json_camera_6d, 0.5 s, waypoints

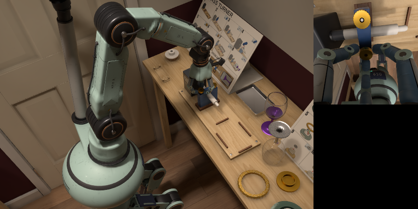R 183 -63 1316, 12 64 76, -18 76 -62, 28, tips 0 -22 146, 19 12 146, -19 11 147. Base. Camera 1101, -13 -64 -75
{"arm": {"position": [0.183, -0.063, 1.316], "rotation": [0.977, 0.063, -0.205, -0.179, 0.763, -0.621], "gripper": 0.028, "thumb": [0.000, -0.022, 0.146], "index": [0.019, 0.012, 0.146], "middle": [-0.019, 0.011, 0.147]}, "base": [0.000, 0.000, 0.000]}

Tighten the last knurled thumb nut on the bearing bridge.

{"arm": {"position": [0.184, -0.063, 1.316], "rotation": [0.598, -0.655, 0.463, 0.793, 0.396, -0.463], "gripper": 0.030, "thumb": [0.000, -0.022, 0.146], "index": [0.020, 0.012, 0.146], "middle": [-0.020, 0.012, 0.147]}, "base": [-0.001, 0.000, 0.000]}
